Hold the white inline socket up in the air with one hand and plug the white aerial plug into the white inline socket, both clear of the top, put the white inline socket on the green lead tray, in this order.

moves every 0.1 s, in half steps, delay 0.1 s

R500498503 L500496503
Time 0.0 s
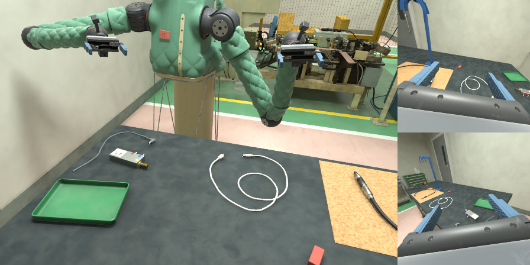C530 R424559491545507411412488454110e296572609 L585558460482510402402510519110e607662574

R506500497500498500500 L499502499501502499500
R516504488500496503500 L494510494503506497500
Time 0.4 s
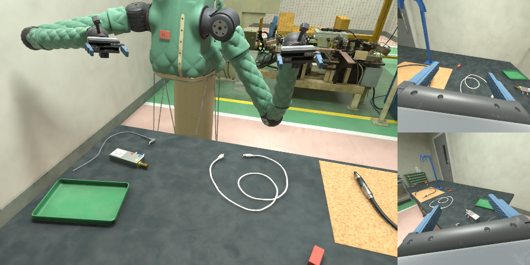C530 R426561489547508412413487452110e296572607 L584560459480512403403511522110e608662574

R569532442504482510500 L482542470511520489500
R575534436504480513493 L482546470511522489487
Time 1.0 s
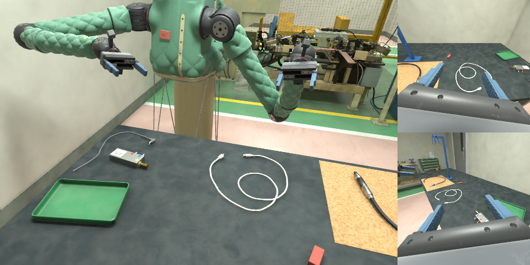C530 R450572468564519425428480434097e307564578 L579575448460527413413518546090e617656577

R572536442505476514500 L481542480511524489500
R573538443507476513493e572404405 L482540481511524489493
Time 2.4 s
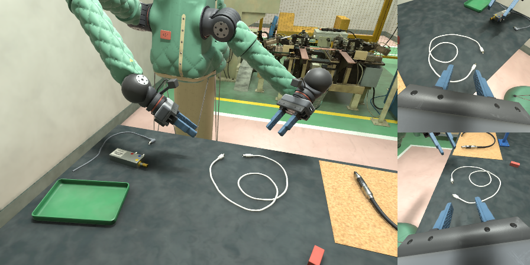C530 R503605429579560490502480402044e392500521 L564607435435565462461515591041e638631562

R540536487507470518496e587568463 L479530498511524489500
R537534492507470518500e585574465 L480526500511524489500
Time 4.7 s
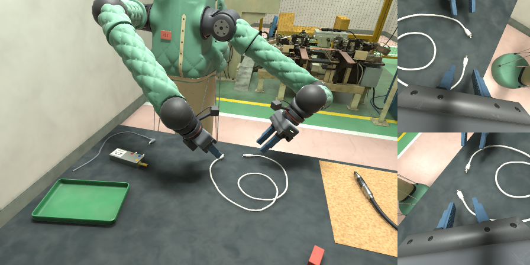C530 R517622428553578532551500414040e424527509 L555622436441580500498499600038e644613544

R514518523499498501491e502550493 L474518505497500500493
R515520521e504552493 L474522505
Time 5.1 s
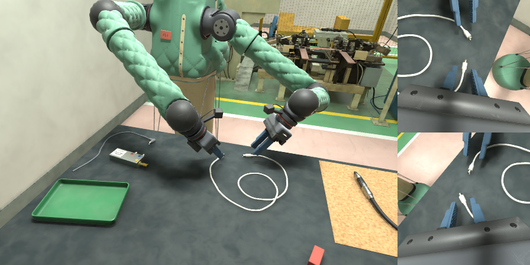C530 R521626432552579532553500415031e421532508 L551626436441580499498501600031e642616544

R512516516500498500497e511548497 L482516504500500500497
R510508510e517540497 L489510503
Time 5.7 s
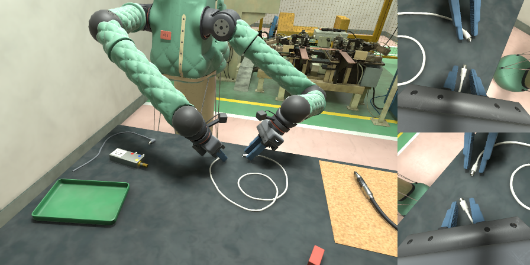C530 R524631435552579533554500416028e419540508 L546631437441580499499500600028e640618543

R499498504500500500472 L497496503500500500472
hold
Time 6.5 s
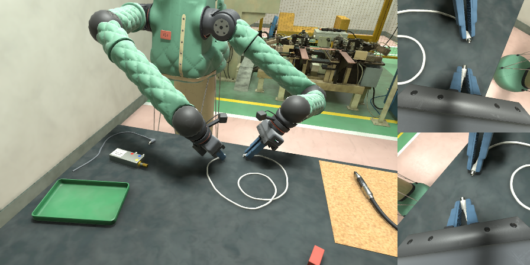C530 R524631435552579533554500416012e419540508 L546631437441580499499500600011e640618543

R499464501494502497500e492514500 L494460503504494501500
R497450500489504494500e480500500 L491446503510488502500
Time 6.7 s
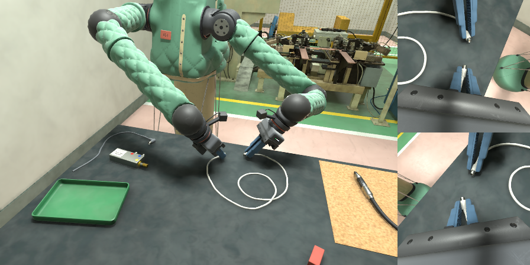C530 R524629434552579533554500416012e418539508 L546629437441580499499500600011e641617542

R496436496483506491500e470482504 L484436501517484503500
R493434493478506488500e465472506 L479432501521480505500
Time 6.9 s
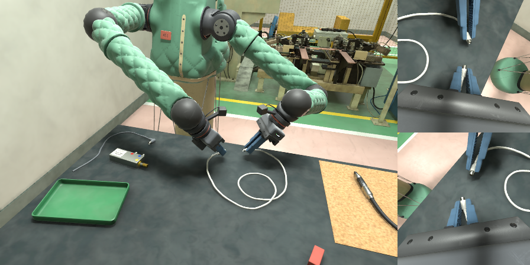C530 R524624434554579529552495415012e414537508 L545624437440580499494496600011e641616541

R496440493475508485500e462478506 L475440500523478506500
R497444491475508485500e463484508 L473446498523476506500
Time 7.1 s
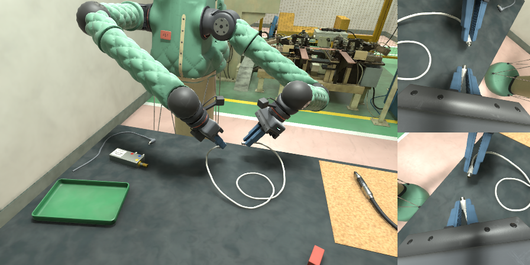C530 R523617433558579521550486415012e408532509 L543617436439579501487488598011e640613537

R497452491475508485500e465494506 L472456497525476506500
R499462496476508484500e469498505 L472464497524476505500
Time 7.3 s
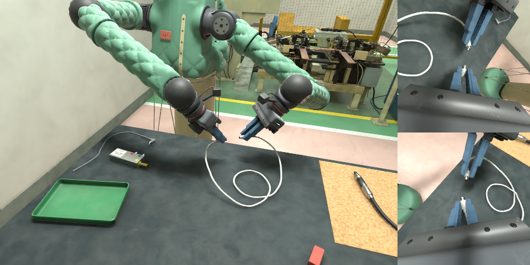C530 R523611432563577512546475415012e403528511 L540611436437578502478479595011e639612534

R501472499478508485500e476502504 L476474498521478505500
R504480499480506488500 L480482500517482506500
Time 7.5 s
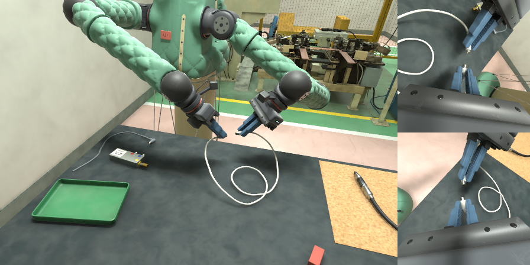C530 R523607431567574503542465416012e398525512 L537607435435576504470470590010e638611531

R507488502485504493500 L487490501513488504500
R503494503490502496500 L494494500507492502500
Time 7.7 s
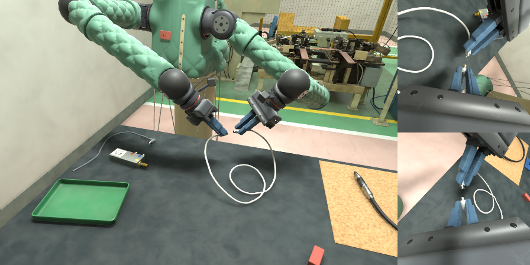C530 R524606430570571495538457418012e394525513 L535606435434575505464463586011e637611529

R500494503
hold
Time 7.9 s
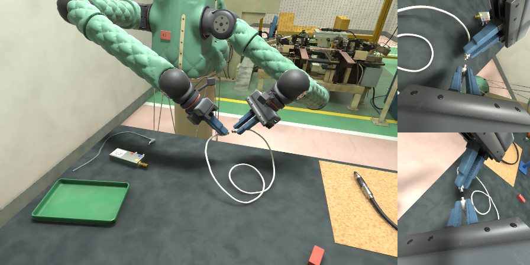C530 R524605430571570492537453420012e393524513 L534605435433574505462460583011e637611529

hold
hold
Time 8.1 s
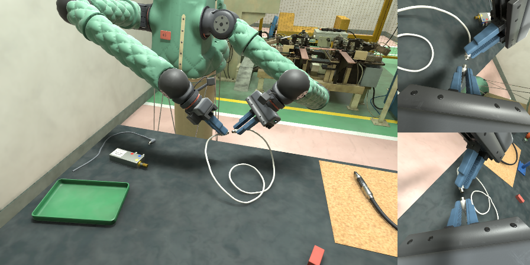C530 R524605430571569492537453420012e393524513 L534605435433574505462460583011e637611529

L499496504
hold
R501496504
hold
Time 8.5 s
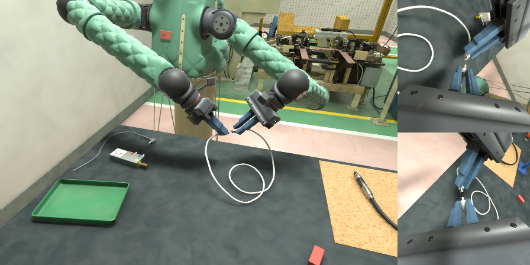C530 R524605430571569492537453420012e393524513 L534605435433574505462460583011e637611529

R500496503
hold
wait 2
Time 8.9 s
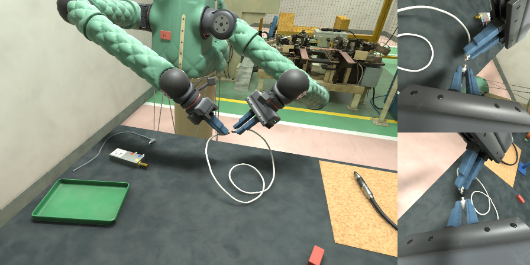C530 R525605431571569492537453420012e393524513 L534605435433574505462460583011e637611529

L496494501501500499500
L493494501501500496500
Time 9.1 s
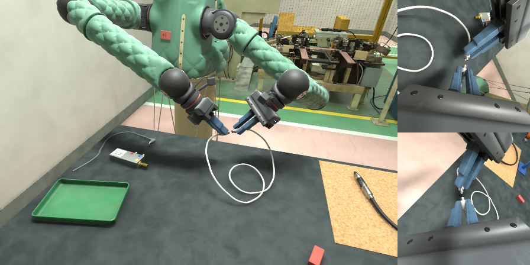C530 R525605431571569492537453420012e393524513 L534605435433574505462460583011e637611529

L490496501501498496500
L489498500501498496500
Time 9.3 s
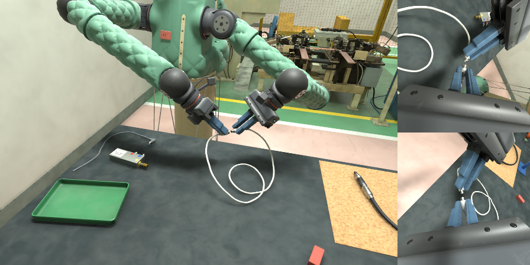C530 R525605431571569492537453420012e393524513 L533605434434575505461460583011e636610528

L490496498
L494496500
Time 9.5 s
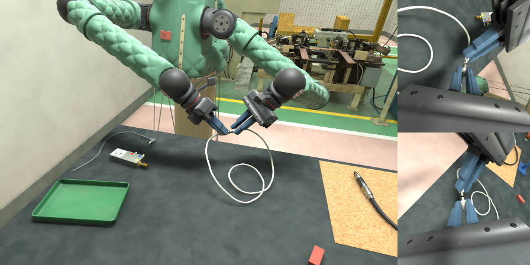C530 R525605431571569492537453420012e393524513 L532605434435576505460460582011e636610527

L496496501
L494496500
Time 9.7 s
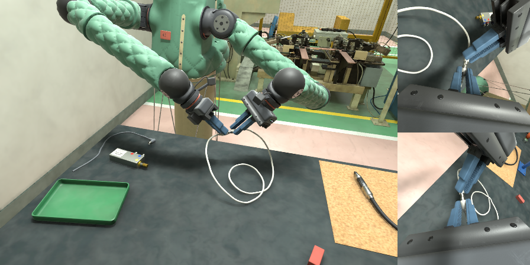C530 R525605431571569492537453420012e393524513 L531605434435576505460460582011e636610526

L492496500
R500496503501500499500 L490496498499500501500
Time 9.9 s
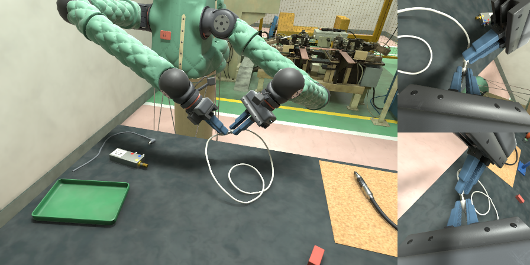C530 R524605430571570492537453420012e393524513 L531605433435576506460460582011e635610525

L489496497
L489496497500498503500
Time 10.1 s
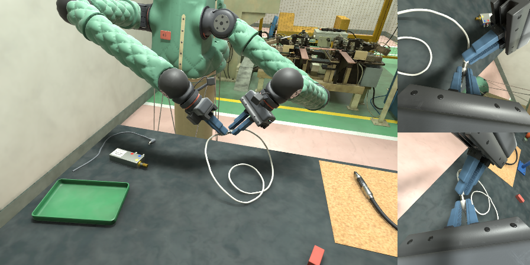C530 R524605430572569492536453419012e393524513 L530605433435576505460460582011e635610525

R504498507500498497500 L486496497
L486496497
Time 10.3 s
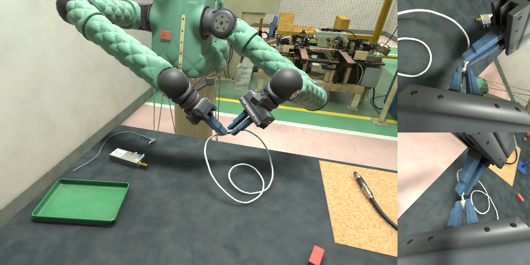C530 R524605430571569492536453419012e393524513 L529605433435576505460459582011e634610524

R508498509 L485496496497500503500
L483498497
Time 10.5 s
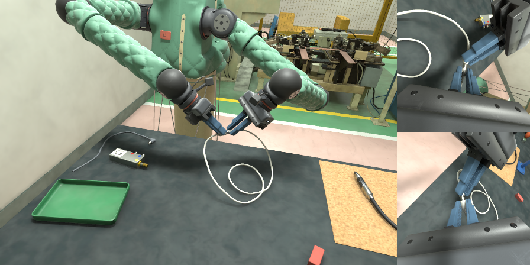C530 R523605430572569492536453420012e392525513 L528605432435576506460459582011e633611523

L487498498499498504500
hold
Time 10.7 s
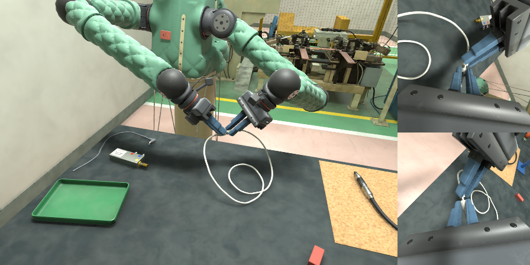C530 R523605430572569492536453420012e392525513 L527605432435576505460460582011e633611523

hold
L497498503499498501500
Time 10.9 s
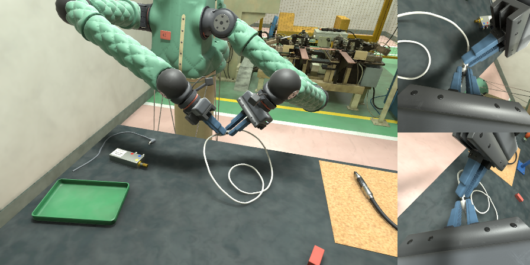C530 R523605430572569492536453420012e392525513 L528605432435576505460459582011e633611523

L501498504
R510498510500500500500 L504498507499500501500
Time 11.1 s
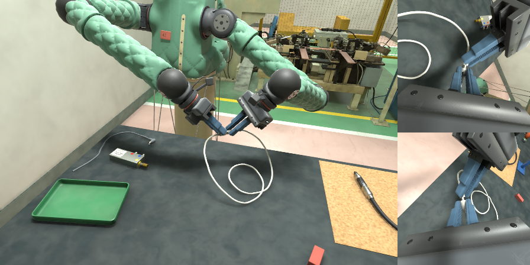C530 R523605430572569492536453420012e392525513 L528605432435576505460460582011e633611523

L506496506500500500500
L506496506
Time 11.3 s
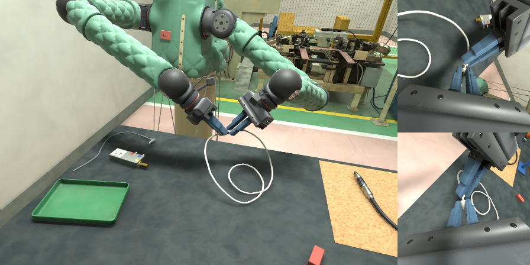C530 R524605430571569492536453420012e393524513 L529605433435576505460460582011e634611524

hold
hold
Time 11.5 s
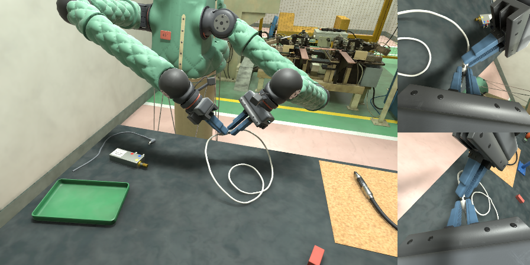C530 R525605431572569492536453420012e393524513 L529605433435576506460459582011e634610524

hold
L501496504
hold
